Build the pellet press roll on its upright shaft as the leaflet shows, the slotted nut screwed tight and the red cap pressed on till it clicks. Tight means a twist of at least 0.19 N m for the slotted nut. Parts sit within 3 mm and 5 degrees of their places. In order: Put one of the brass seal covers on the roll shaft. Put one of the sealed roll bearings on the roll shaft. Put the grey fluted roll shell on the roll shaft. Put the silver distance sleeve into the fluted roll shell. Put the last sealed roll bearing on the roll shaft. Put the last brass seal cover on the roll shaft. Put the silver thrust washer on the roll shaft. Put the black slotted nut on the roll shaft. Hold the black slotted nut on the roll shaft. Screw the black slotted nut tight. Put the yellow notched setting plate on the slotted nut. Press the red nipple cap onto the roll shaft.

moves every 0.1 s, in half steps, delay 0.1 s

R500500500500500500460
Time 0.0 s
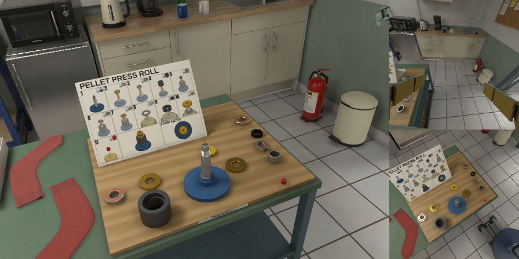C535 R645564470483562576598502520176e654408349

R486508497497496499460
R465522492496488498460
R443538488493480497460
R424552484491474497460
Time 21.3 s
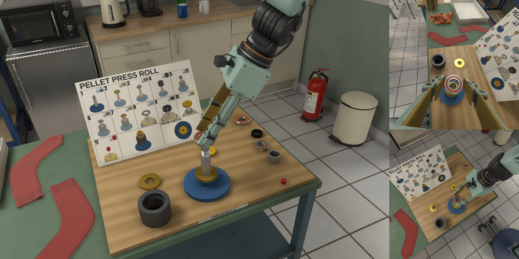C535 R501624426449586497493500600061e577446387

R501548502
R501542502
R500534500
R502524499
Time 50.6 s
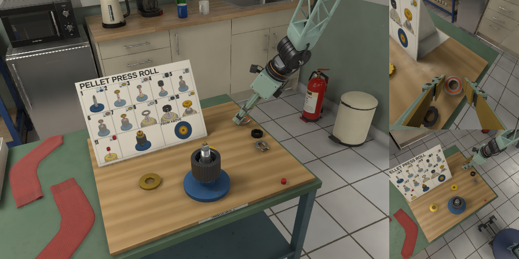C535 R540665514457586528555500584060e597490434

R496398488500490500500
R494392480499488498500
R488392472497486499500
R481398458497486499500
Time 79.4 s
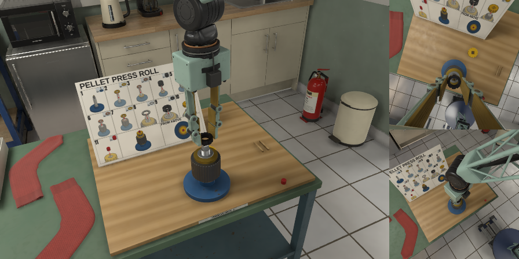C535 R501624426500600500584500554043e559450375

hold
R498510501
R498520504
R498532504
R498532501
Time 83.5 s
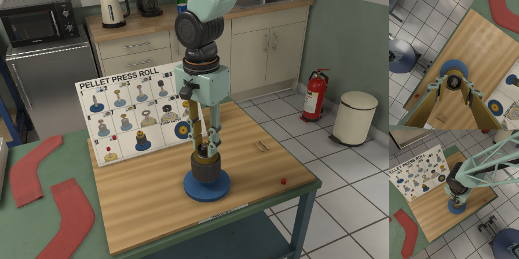C535 R500634426500600500430500571043e555456378

R498500501500582500500
R498500501500582500500
R498500501500584500500
R500500500500584500500
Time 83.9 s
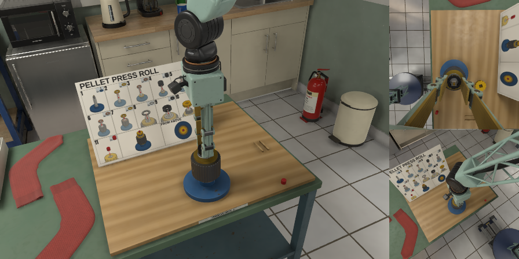C535 R500634426500600500483500598043e555456379

R500500500501584502500
R500500500501572502513
R498500501500540500500
hold
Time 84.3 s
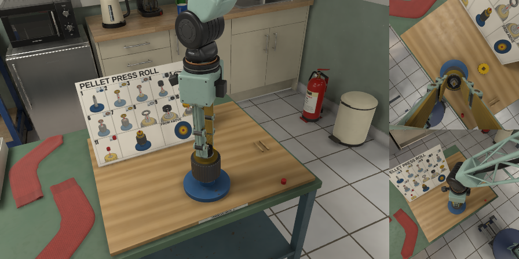C535 R500634426500600500540500592043e555456379

R500500500
R502500499500486500500
R502500499500454500500
R500500500500428500500
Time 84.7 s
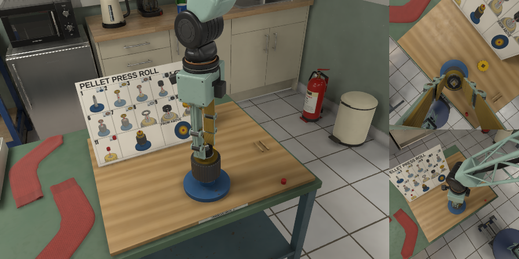C535 R500634426500600500542500591056e555456379

R500500500500416500500
R500500500500414500500
R499500498500416500500
R499500498500434500500
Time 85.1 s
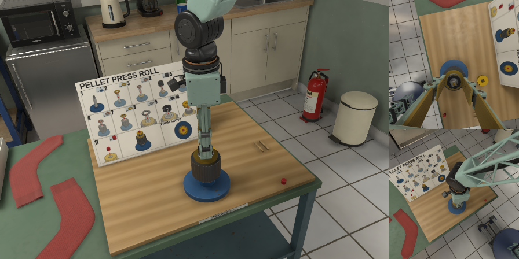C535 R500634426500600500487500599056e555456379

R500500500500468500500
R501500502500492500500
hold
hold
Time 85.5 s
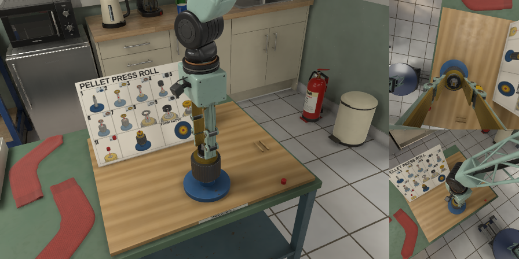C535 R500634426500600500458500591056e555456378

R502500499500466500500
R502500499500432500500
R500500500500416500500
R500500500500416500500
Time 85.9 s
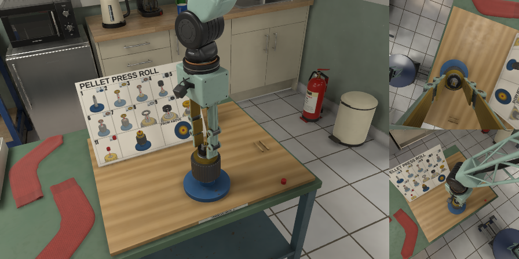C535 R500634426500600500438500578056e555456378

R500500500500416500500
R500500500500416500500
R500500500500416500500
R500500500500416500500
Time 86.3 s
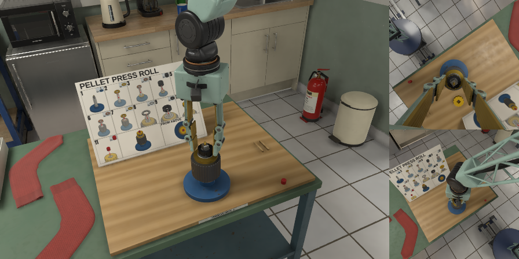C535 R500634426500600500404500527056e555456378

R500500500500414500500
R500500500500416500500
R500500500500416500500
R500500500500416500500
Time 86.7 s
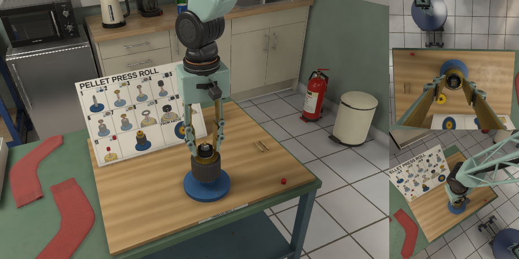C535 R500634426500600500406500466056e555456378

R500500500500416500500
R500500500500416500500
R500500500500416500500
R500500500500414500500
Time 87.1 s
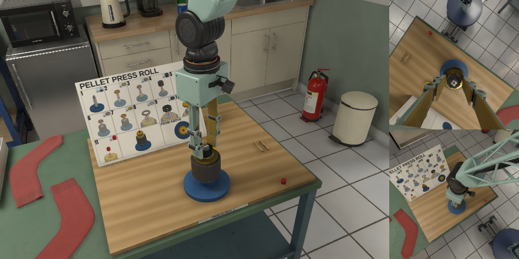C535 R500634426500600500443500418056e555456379

R500500500500414500500
R500500500500416500500
R500500500502416499500
R500500500502416499500
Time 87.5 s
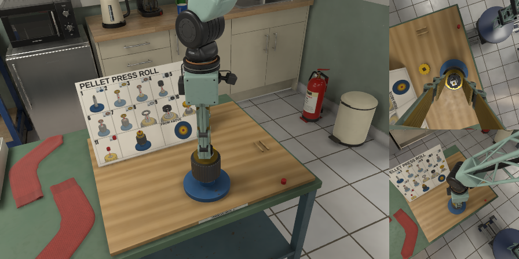C535 R500634426500600500501500400056e555456379

R500500500500416500500
R501500502500416500500
R500502500500416500500
R499500498500416500500
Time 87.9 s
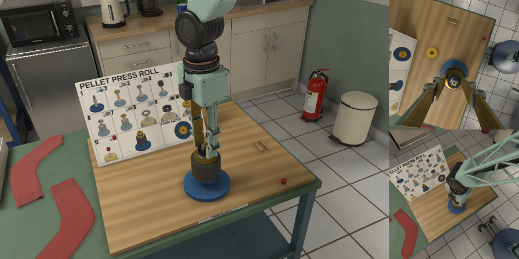C535 R500634426500600500553500415056e555456379

R500500500500416500500
R501500502500416500500
R500500500500416500500
R500500500500416500500
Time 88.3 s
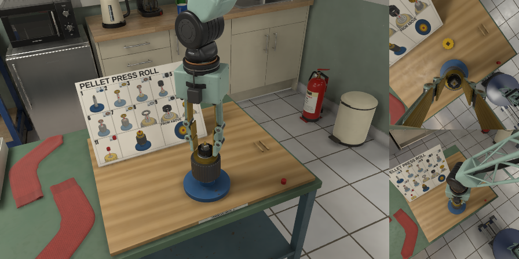C535 R500634426500600500595500468056e555456379

R500500500500422500460
R500500500500450500460
R500500500500480500460
R500500500500498500460
